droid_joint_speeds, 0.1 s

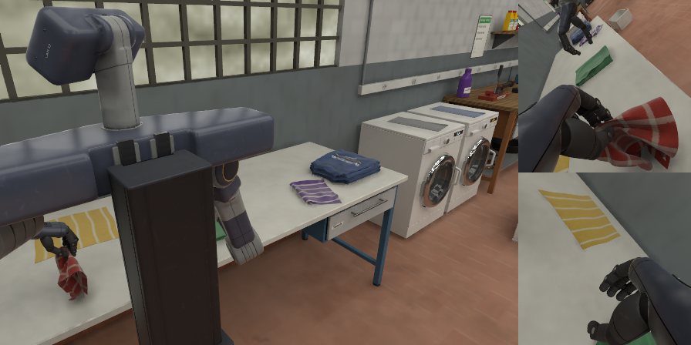R joints 71 21 -58 106 37 -78 -22, 479 -269 972, 8 3 -100, 94 32 9, 44, tips 15 17 124, 21 76 125, 4 76 125, -12 77 122, -27 79 109. L joints 37 88 -124 76 -20 42 82, 482 85 949, 0 -20 -98, 2 98 -20, 0, tips 19 -47 121, 23 -62 127, 4 -59 126, -13 -53 122, -28 -55 109. Torso joints 680. Base. Camera -585 196 1611, 71 -58 -40, -63 -77 0

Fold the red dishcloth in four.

[0.00, 0.00, 0.00, 0.00, 0.00, 0.00, 0.00, 0.54, 0.000, 0.000, 0.000, 0.000, 0.000, 0.000, 0.000, 0.000, 0.000, 0.000, 0.000, 0.000, 0.000, 0.000, 0.000, -0.29, 0.56, -0.26, 0.24, -0.13, -0.20, 0.54, 1.00, 0.000, 0.000, 0.000, 0.000, 0.000, 0.000, 0.000, 0.000, 0.000, 0.000, 0.000, 0.000, 0.000, 0.000, 0.000, 0.000, 0.000, 0.000, 0.00]
